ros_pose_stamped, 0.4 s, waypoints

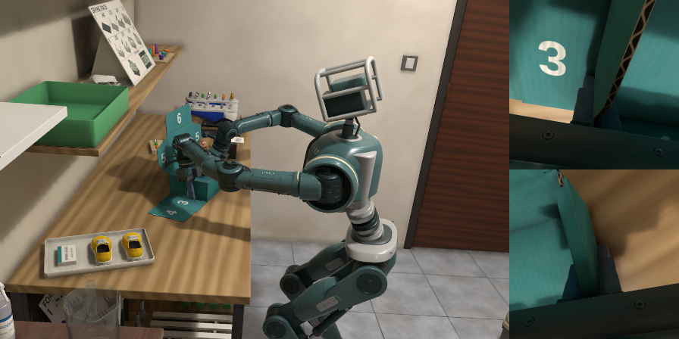R 578 -161 824, 36 -3 -93, -9 -100 -1, 10. L 554 65 817, -22 2 -98, -10 -100 0, 3. Base. Camera -78 1632 1630, 23 -90 -38, -96 -28 7
right_pose: {position: {x: 0.5779, y: -0.1606, z: 0.8244}, orientation: {x: 0.982, y: -0.046, z: 0.185, w: 0.006}}
right_gripper: {position: 0.0101}
left_pose: {position: {x: 0.5539, y: 0.0646, z: 0.8167}, orientation: {x: -0.993, y: 0.048, z: 0.109, w: 0.003}}
left_gripper: {position: 0.0030}
base: {forward: 0.0000, left: 0.0000, turn_left: 0.000}

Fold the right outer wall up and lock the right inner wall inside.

right_pose: {position: {x: 0.5801, y: -0.1609, z: 0.8044}, orientation: {x: 0.982, y: -0.046, z: 0.185, w: 0.006}}
right_gripper: {position: 0.0075}
left_pose: {position: {x: 0.5526, y: 0.0660, z: 0.8046}, orientation: {x: -0.991, y: 0.043, z: 0.124, w: 0.006}}
left_gripper: {position: 0.0280}
base: {forward: 0.0000, left: 0.0001, turn_left: 0.000}
